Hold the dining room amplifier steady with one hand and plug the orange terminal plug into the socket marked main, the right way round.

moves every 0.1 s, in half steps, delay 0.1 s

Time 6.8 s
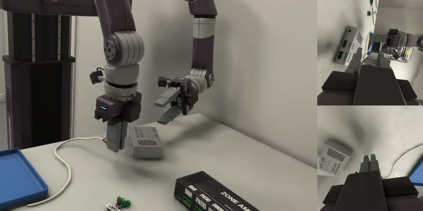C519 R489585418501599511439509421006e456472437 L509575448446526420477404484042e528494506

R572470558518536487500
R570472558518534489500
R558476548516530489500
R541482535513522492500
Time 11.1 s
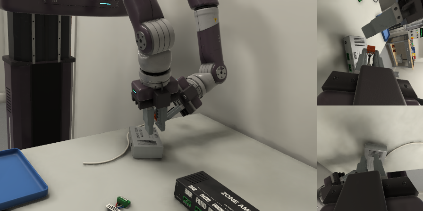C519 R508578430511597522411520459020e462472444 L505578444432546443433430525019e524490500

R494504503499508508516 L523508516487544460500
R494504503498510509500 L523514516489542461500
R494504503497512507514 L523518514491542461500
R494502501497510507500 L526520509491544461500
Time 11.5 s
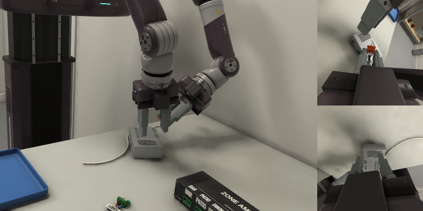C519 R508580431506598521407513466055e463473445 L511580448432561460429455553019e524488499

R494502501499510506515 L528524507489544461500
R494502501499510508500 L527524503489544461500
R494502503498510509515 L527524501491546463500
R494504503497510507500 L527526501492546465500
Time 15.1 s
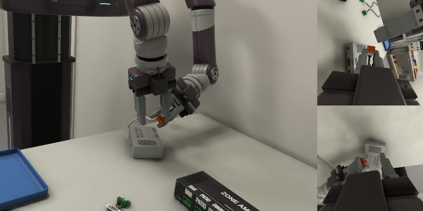C519 R507571430514597522412522458040e460463444 L506577440444539427434425510019e523489500

R495488505501490496496 L483496495508462541500
R497488505501490494500 L487496496506462542500
R497488505501490494500 L489496498504464542500
R494490503501492496500 L491496498502470534500
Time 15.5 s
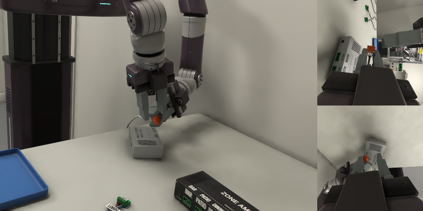C519 R506568431517596523417526452036e459461443 L503577439456528414461408490019e521492500

R496492503502494498500 L494496499500478522500
L498496498500488512500
L498498500
hold
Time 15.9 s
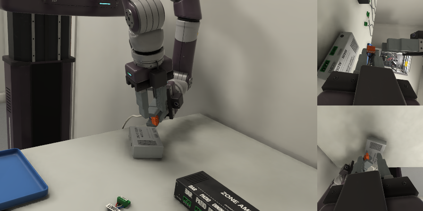C519 R506567431517595525419528449036e459460443 L503576438465523409477404484019e518495499

hold
hold
hold
hold
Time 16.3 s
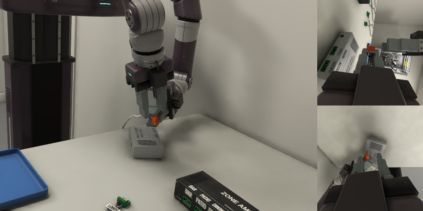C519 R506567431517595525419528449036e459460443 L503577439465523409477404484019e518495499

hold
hold
hold
hold
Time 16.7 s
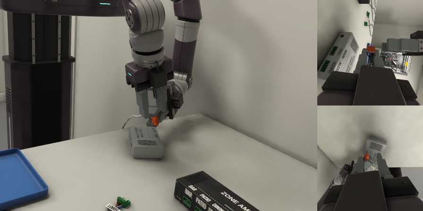C519 R506567431517595525419528449036e459460443 L503577439465523409477404484019e518495499

hold
hold
hold
hold
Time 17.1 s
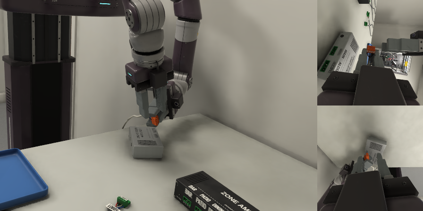C519 R506567431517595525419528449036e459460443 L503576439465523409477404484019e518495499

hold
hold
hold
hold
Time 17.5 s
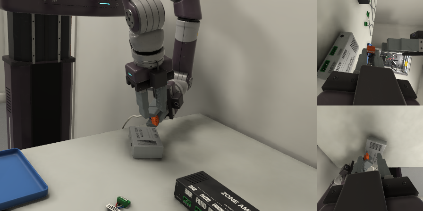C519 R506567431517595525419528449036e459460443 L503577439465523409477404484019e518495499

hold
R503506504500500500494
R510516508500502500484
R514524512500504500500
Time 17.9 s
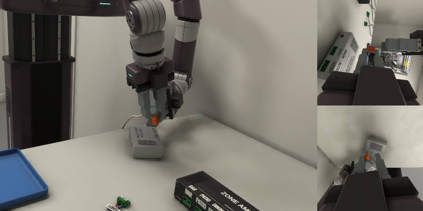C519 R507568431517595525419528449020e459461443 L503576439465523409477404484019e518495499

R517528513502504500500
R512530512
R508528509500502500500
R503520506
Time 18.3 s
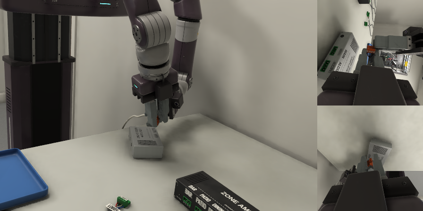C519 R510575434517595525417528451020e461467444 L503577439465523409477404484019e518495499

R499514506
R499506504
hold
R498498500
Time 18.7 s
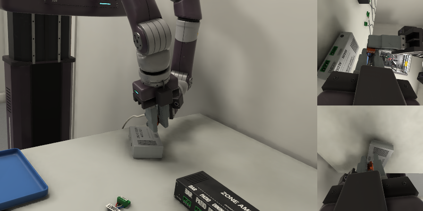C519 R511578434517595525417528451020e462470445 L503576439465523409477404484019e518495499

R498498500500500500480
hold
hold
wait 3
L498498500500500498521
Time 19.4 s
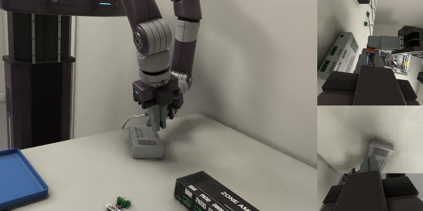C519 R511578434517595525417528451006e462471445 L503576439465523409477404484019e518495499

hold
L498498502500500500500
hold
L496498503500504500500
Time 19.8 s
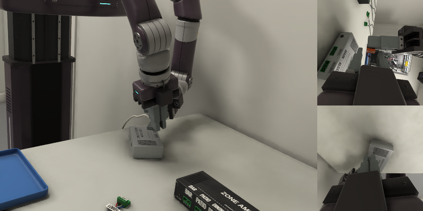C519 R511578434517595525417528451006e462471445 L503576439465523409476404485040e518495499

R498498500500498498500 L495498505502508502500
L495498505505514503500
R498498502498496500500 L499498504505522503500
R498498502498496500500 L501500504505522503500
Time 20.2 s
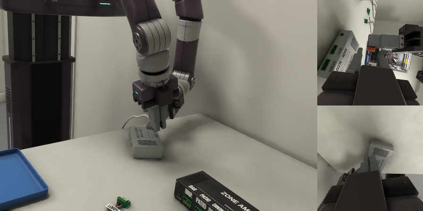C519 R511578434518595525418528451006e462470445 L502576439459524412477404484040e519495499

L499500504505518503500
R498498500500498500500 L499498504504512501500
L498498502
hold
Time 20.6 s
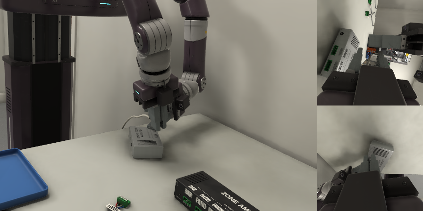C519 R511578434517595525419528448006e462471445 L502577440447526419477404484040e521495500

hold
hold
R498498502 L500498498498502500500
L499498494496502501460
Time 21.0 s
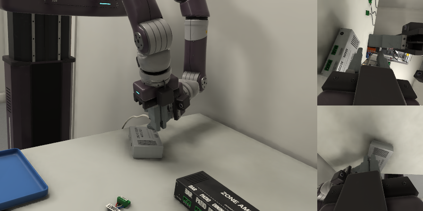C519 R511578434517595525419528448006e462471445 L502577440447526420477404484040e521495500

hold
hold
hold
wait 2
R498498500500500500514
